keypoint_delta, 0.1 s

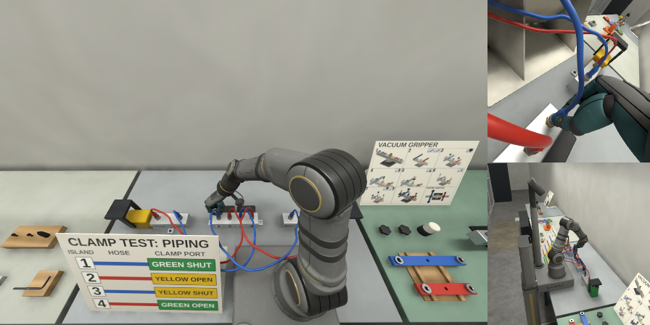R -103 605 272, 10 98 -16, -99 7 -14, 3, tips 14 28 105, 13 50 105, 6 38 53. Base. Camera 700, 0 75 66, 100 0 0

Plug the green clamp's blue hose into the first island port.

R500498501496500499505500500t501503499i502496499m500500500 B500500500
